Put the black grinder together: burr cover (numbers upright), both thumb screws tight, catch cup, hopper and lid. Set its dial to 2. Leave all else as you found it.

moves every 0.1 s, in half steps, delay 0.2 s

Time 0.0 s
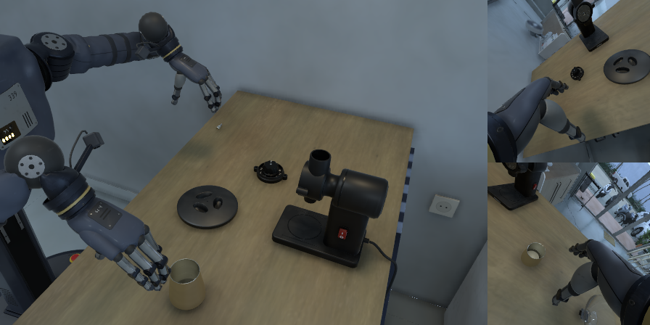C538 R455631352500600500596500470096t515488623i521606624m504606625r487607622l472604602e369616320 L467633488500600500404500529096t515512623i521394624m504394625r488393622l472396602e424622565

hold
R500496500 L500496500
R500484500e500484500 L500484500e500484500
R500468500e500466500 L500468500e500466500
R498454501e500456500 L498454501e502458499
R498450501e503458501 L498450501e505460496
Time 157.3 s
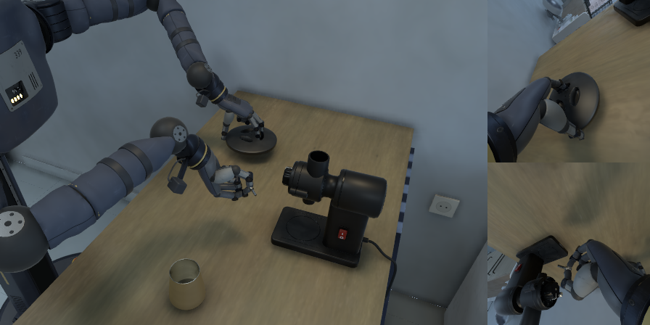C538 R507641411598520508479596519000t519535606i519556608m507545563r490543556l478542551e418608345 L500665497508600499401508507088t515508624i524405625m506403626r490458556l478458551e435582561

R519492491488474476500
R519492493486474476500
R523492490486476478500
R530490488488476478500
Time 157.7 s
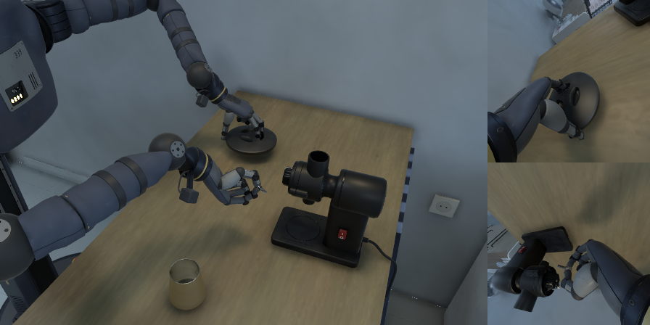C538 R511639410596505526494600506000t519535606i519556608m507545563r490543556l478542551e414608341 L500665497508600499401508507088t515508624i524405625m506403626r490458556l478458551e435582561

R536494485491484485500
R538498485e511480504
R525498492500498498500e511486506
Rt500503499
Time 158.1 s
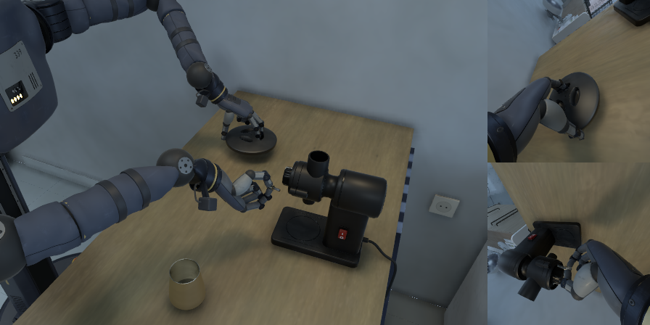C538 R518637408592495539506600498000t519535606i519556608m507545563r490543556l478542551e413607340 L500665496508600499401508507088t515508624i524405625m506403626r490458556l478458551e435582561

hold
hold
hold
hold
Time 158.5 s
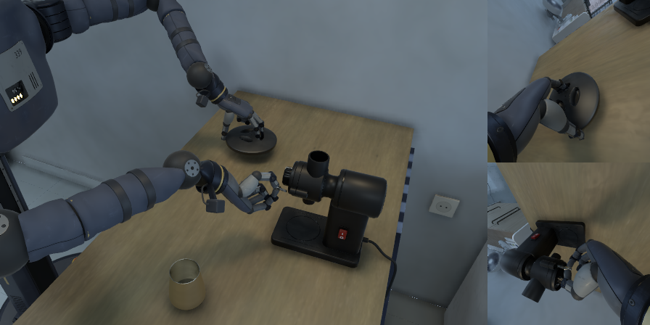C538 R520637407592494540507600498001t519535606i519555608m507545563r490543556l478542551e415605340 L500665497508600499401508507088t515508624i524405625m506403626r490458556l478458551e435582561

hold
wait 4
R504498499498500500500
R508496499498498500500
R508496499498498500500
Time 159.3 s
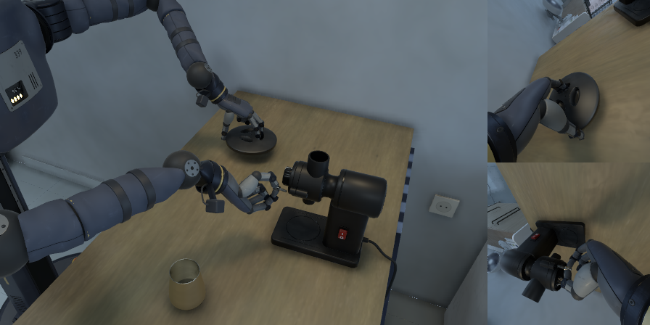C538 R520637407592495540507600498001t518535606i519555608m507545563r490543556l478542551e415605340 L500665497508600499401508507088t515508624i524405625m506403626r490458556l478458551e435582561

R506498499
R504500499
R504500499
hold
